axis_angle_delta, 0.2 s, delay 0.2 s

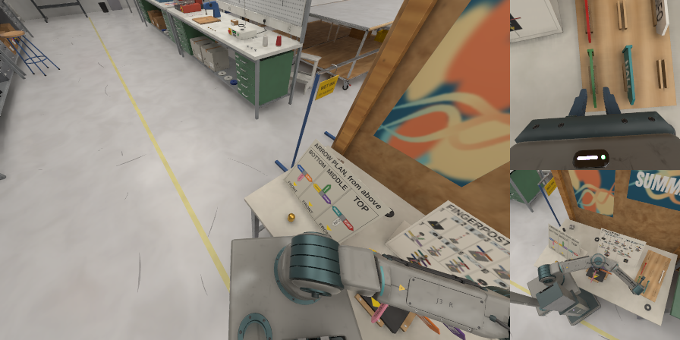R -327 -576 72, 19 -36 -91, -89 -46 0, 30. Base. Camera -2 146 834, 60 -3 -80, -6 -100 0

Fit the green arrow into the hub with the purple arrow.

position: 1.7 -2.3 -3.2; rotation: 0.02 -0.01 1.00 0.5
